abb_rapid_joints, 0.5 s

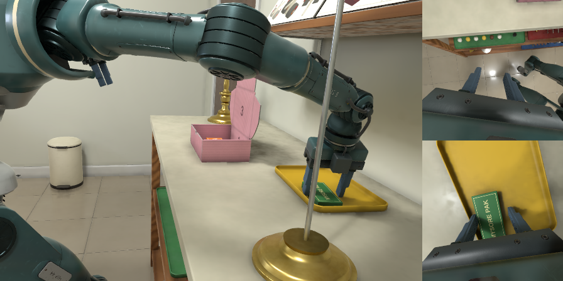R joints 53 88 -72 70 110 -64 -59, 390 -613 821, 22 17 -96, 58 -82 -1, 65. L joints 76 57 -64 115 90 -84 -5, 448 180 981, 19 -33 -92, -88 -47 -2, 49. Torso joints 351. Base. Camera -317 -768 1096, 81 53 -25, 56 -83 6
T_ROB_R: MoveAbsJ [53.2,87.7,-71.7,70.2,109.9,-63.7,-59.5], vmax, fine, tool0;
T_ROB_R: g_MoveTo 65.5;
T_ROB_L: MoveAbsJ [76.0,56.7,-63.8,115.1,90.2,-83.8,-5.3], vmax, fine, tool0;
T_ROB_L: g_MoveTo 49.5;
Set_torso [350.6];
Set_base [0.0,0.0,0.0];

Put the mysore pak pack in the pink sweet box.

T_ROB_R: MoveAbsJ [53.0,87.9,-71.8,70.3,110.2,-63.4,-59.6], vmax, fine, tool0;
T_ROB_R: g_MoveTo 57.1;
Set_base [0.1,0.1,0.0];
